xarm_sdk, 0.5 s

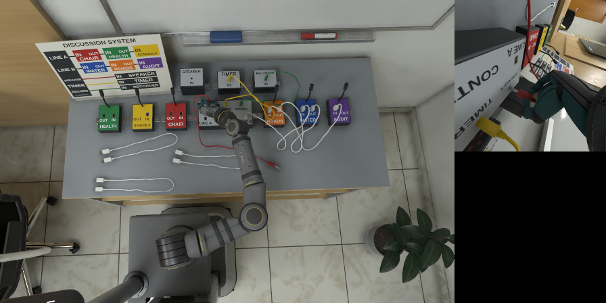R 609 -114 90, 86 -2 -51, 1 100 -2, 3, tips 16 27 90, 15 47 91, 5 38 52. Base. Camera 117 -149 1280, 23 -3 -97, -4 -100 2
arm.set_servo_cartesian([608.7, -114.4, 90.0, -177.8, 59.0, -178.6])
arm.set_gripper_position(36)
arm.move_thumb(15.7, 26.8, 90.3)
arm.move_index(15.4, 47.5, 91.4)
arm.move_middle(5.2, 38.0, 52.4)
base.move(0.0, 0.0, 0.0)

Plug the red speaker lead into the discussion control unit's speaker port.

arm.set_servo_cartesian([608.5, -115.8, 75.4, -177.7, 58.9, -178.5])
arm.set_gripper_position(0)
arm.move_thumb(18.1, 42.0, 83.2)
arm.move_index(18.7, 33.7, 82.5)
arm.move_middle(5.2, 38.1, 52.3)
base.move(0.0, 0.2, 0.0)
